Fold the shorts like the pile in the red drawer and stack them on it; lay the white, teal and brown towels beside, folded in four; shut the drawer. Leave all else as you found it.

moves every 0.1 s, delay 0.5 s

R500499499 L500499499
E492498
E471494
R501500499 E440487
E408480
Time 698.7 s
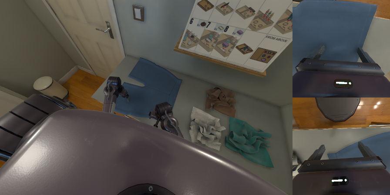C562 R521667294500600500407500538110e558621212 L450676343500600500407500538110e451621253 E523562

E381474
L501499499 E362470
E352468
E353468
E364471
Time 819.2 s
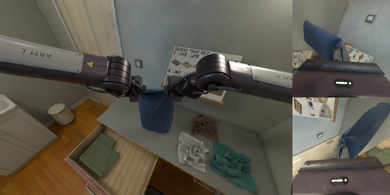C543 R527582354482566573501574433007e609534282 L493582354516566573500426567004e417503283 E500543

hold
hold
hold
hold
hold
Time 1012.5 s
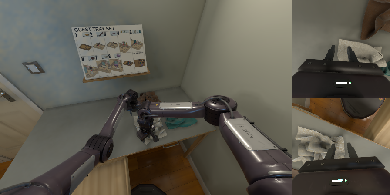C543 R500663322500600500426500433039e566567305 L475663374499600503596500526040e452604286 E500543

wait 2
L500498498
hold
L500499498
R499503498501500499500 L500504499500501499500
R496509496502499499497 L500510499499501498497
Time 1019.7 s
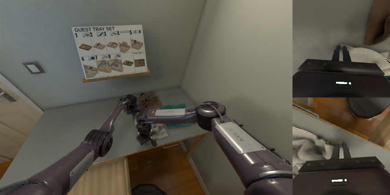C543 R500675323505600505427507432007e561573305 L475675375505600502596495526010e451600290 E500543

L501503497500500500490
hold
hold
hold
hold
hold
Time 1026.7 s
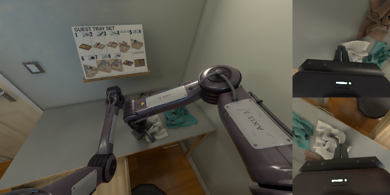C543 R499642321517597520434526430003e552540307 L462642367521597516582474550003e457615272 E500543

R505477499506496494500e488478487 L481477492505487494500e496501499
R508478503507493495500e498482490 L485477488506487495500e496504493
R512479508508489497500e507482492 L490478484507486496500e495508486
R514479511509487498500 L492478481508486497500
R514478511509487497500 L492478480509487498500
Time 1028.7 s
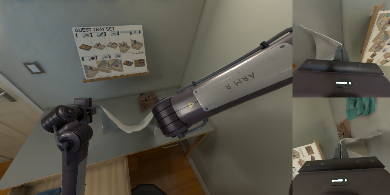C543 R519596337500561579500579439003e568498285 L433596337500562578500422562003e439627237 E500543

hold
hold
hold
hold
hold
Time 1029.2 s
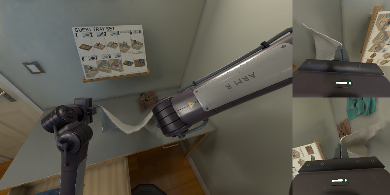C543 R519595337500561579500579439003e568498284 L433596336500562578500422562003e438627236 E500543

hold
hold
hold
hold
hold
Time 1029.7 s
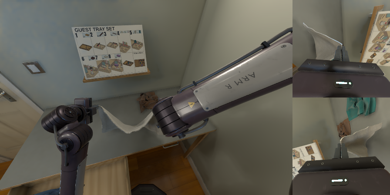C543 R519595337500561579500579439003e568498284 L433596336500562578500422562003e438627236 E500543

hold
hold
hold
hold
hold
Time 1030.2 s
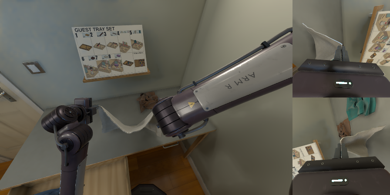C543 R519596337500561579500579439003e568498284 L433596336500562578500422562003e438627236 E500543

hold
hold
hold
hold
hold
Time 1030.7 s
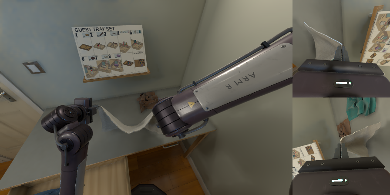C543 R519596337500561579500579439003e568498284 L433596336500562578500422562003e438627236 E500543

hold
hold
hold
hold
hold
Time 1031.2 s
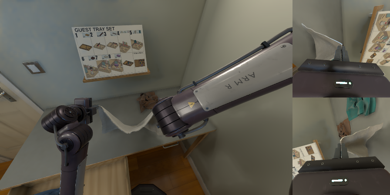C543 R519596337500561579500579439003e568498284 L433596336500562578500422562003e438627236 E500543

hold
hold
hold
hold
hold
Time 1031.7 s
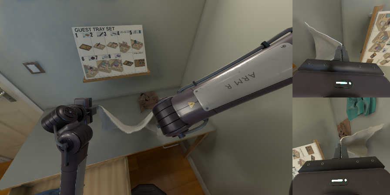C543 R519596337500561579500579439003e568498284 L433596336500562578500422562003e438627236 E500543

hold
hold
hold
hold
hold
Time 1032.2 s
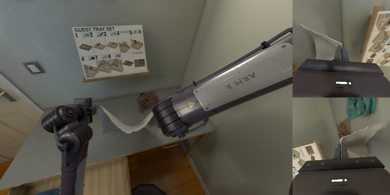C543 R519596337500561579500579439003e568498284 L433596336500562578500422562003e438627236 E500543

hold
hold
hold
hold
hold
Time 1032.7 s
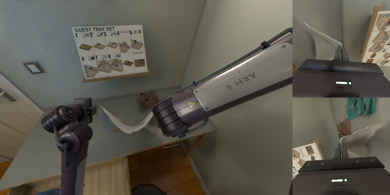C543 R519596337500561579500579439003e568498284 L433596336500562578500422562003e438627236 E500543

hold
hold
hold
hold
hold
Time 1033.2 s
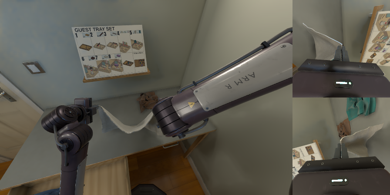C543 R519596337500561579500579439003e568498284 L433596336500562578500422562003e438627236 E500543

hold
hold
hold
hold
hold
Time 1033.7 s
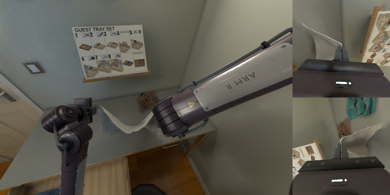C543 R519596337500561579500579439003e568498284 L433596336500562578500422562003e438627236 E500543

hold
Le495499504
Le486498507
Le481497508
Le480496509
R502500500501498501500 L497499501501501498500e503499512
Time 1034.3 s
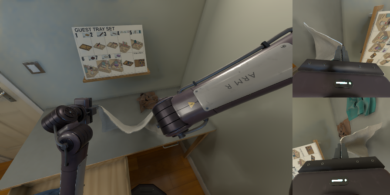C543 R519596337500561579500579439003e568498284 L433596336500562578500422562003e438627236 E500543

R505501504502496503500 L489499505503504497500e547503518
R508502507504494504500 L485500507505505496500e573499526
R510502507504493505500e539515499 L488502506504505496500e559493526
R508501505504494504500e536516499 L494501503e528494515
Re518509499 Le508498505
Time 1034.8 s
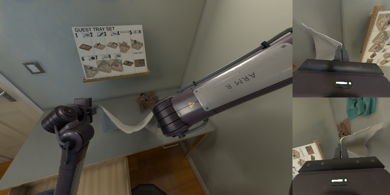C543 R519596337500561579500579439003e569498284 L433596337500562579500421562003e431625238 E500543

R499498498
hold
hold
hold
hold
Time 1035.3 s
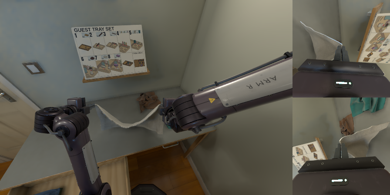C543 R522597340487556582500583444003e583503283 L427597339510558581500418558003e454624248 E500543

R501500499 L501499500
R500500499
hold
hold
hold
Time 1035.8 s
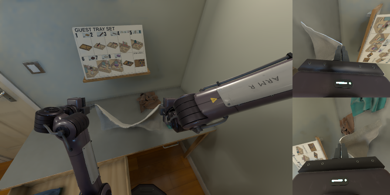C543 R522597340487556582500583444003e585504283 L427597339509557581500418558003e455624248 E500543

hold
hold
hold
hold
hold
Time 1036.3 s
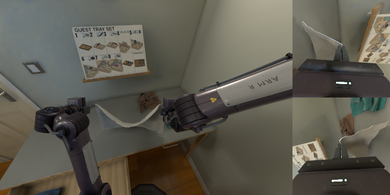C543 R522597341487556582500583444003e585504283 L427597340509557581500418558003e455624249 E500543

hold
hold
hold
hold
hold
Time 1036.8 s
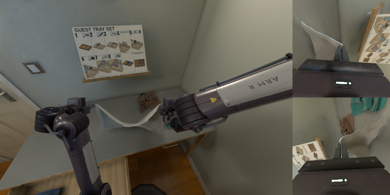C543 R522597341487556582500583444003e585504283 L427597340509557581500418558003e455624249 E500543

hold
hold
hold
hold
hold
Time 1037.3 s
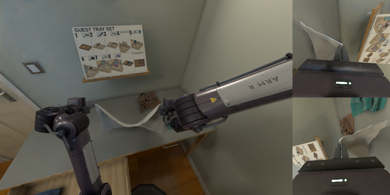C543 R522597341487556582500583444003e585504283 L427597340509557581500418558003e455624249 E500543

hold
hold
hold
hold
hold
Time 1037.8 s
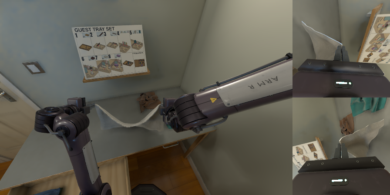C543 R522597341487556582500583444003e585504283 L427597340509557581500418558003e455624249 E500543

hold
hold
hold
hold
hold
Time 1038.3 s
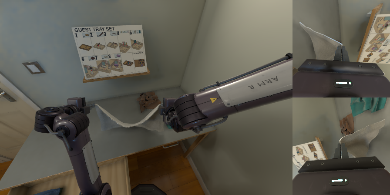C543 R522597341487556582500583444003e585504283 L427597340509557581500418558003e455624249 E500543

hold
hold
hold
hold
hold
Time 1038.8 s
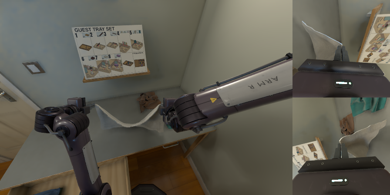C543 R522597341487556582500583444003e585504283 L427597340509557581500418558003e455624249 E500543

hold
hold
R509499498501498501500e526512494 L500499499501499501500
R518499498502497502500e552525486 L501499499501498501500
R523499498503496503500e561534477 L503498498501498502500
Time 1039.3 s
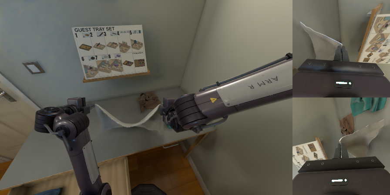C543 R522597341487556582500583444003e585504283 L427597340509557581500418558003e455624249 E500543

R523500497503496503500e560538469 L502498498500497502500
R521499497503496503500e556544462 L501499499500497501500
R519498498502495502500e550548455 L499499499501498502500
R519498498502495502500e541550451 L498499499501497502500
R518499498503496502500e530549453
R511499499
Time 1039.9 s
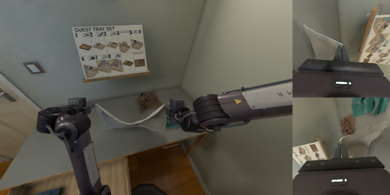C543 R530597340482553583500584446003e603513277 L427597340506557582500418557003e455625247 E500543

R503498500501499500500 L499500499500499500500
R499499500
hold
hold
hold
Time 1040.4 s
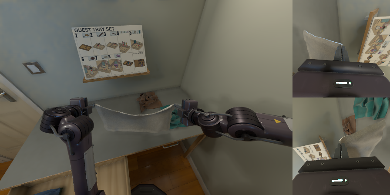C543 R540597340473549583500586449003e627539254 L427597340501557582500418557003e450626245 E500543

L500498498
R499498498
R498498498
hold
hold
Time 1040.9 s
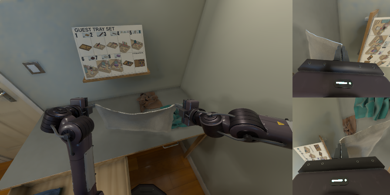C543 R541597340473548583500586450003e629542251 L427597340500557582500418557003e450626244 E500543

hold
hold
hold
Re501507500
Re502512500
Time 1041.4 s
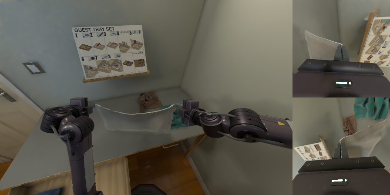C543 R541597340473548583500586450003e629541251 L427597340500557582500418557003e449626244 E500543

Re501510498
Re501511498
hold
Re501508500
hold
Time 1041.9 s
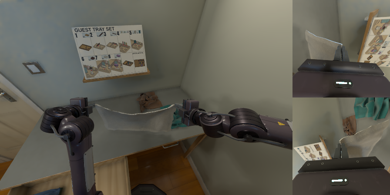C543 R541597340473549583501586450003e629543250 L427597340500557582500418557003e449626244 E500543

Re500509499
hold
R499500498e500508500
Re500509500
hold
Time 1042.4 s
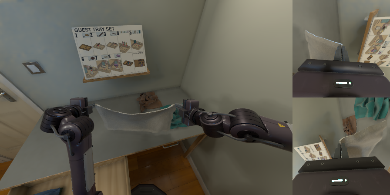C543 R541597340473549583501586450003e630548249 L427597340500557582500418557003e449626244 E500543

Re500506500
hold
Re500507500
hold
Re500508500
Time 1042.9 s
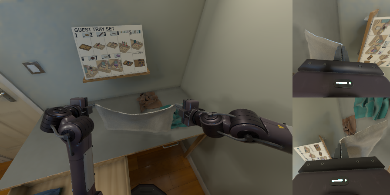C543 R540597340473549583501586450003e630553248 L427597340500557582500418557003e448626244 E500543

hold
Re499508500
Re500511499
hold
Re499508500
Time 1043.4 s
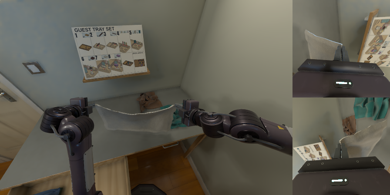C543 R541596340473548583501586450003e630555248 L427597340500557582500418557003e448626244 E500543

Re499512499
Re498513499
Re498512499
Re498514499
Re497516499
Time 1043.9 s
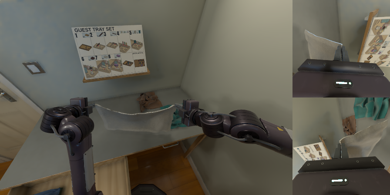C543 R541597340473548583501587450003e630560247 L427597340500557582500418557003e449626244 E500543

Re496519498
Re495522497
Re494524497
R500499499
hold
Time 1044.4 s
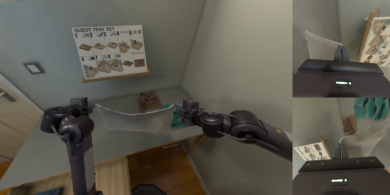C543 R540597340473549583501586450003e629566246 L427597340500557582500418557003e449626244 E500543

hold
hold
hold
B498500502
B490502509
